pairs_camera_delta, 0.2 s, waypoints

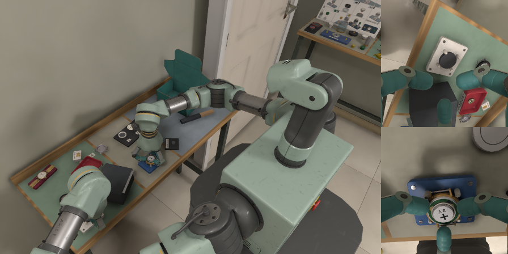R -153 124 1101, -5 69 72, 96 -16 22, 35, tips 0 -27 133, 21 12 133, -22 12 133. L -305 256 839, -31 51 80, -92 6 -39, 31, tips 0 23 133, 20 -12 132, -20 -11 132. Base. Camera 918, 5 -69 -72

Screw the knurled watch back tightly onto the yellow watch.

R: position x=+0 y=+0 z=+0 rotation rx=+0.2 ry=+0.1 rz=-0.1 grip=+15 thumb thumb_x=+0 thumb_y=-7 thumb_z=+0 index index_x=+7 index_y=+4 index_z=+0 middle middle_x=-7 middle_y=+5 middle_z=+0 | L: position x=+1 y=+0 z=-1 grip=+1 thumb thumb_x=+0 thumb_y=+1 thumb_z=-1 index index_x=+1 index_y=+0 index_z=+1 middle middle_x=+0 middle_y=+0 middle_z=+0
